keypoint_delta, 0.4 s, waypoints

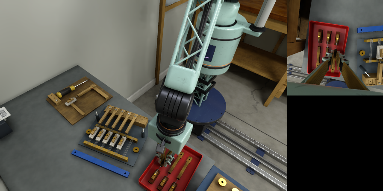R 89 735 363, 0 100 1, -82 0 58, 10. Base. Camera 785, 1 72 70, 100 -1 0

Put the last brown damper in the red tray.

R500513500492501505508501493 B500500500
